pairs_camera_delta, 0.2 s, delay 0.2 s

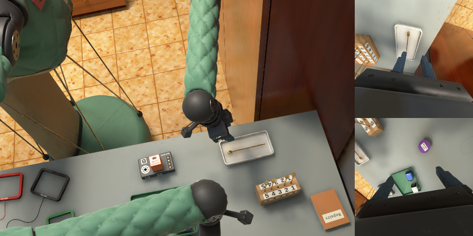R 85 268 1074, 12 46 88, 1 89 -46, 110. L 154 41 1299, 47 34 81, -17 -87 47, 38. Camera 1288, -12 -46 -88

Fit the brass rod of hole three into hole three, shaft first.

R: position x=+0 y=+0 z=+0 rotation rx=+0.1 ry=+0.0 rz=+0.0 | L: position x=+20 y=+40 z=+22 rotation rx=+0.5 ry=+5.3 rz=-4.3
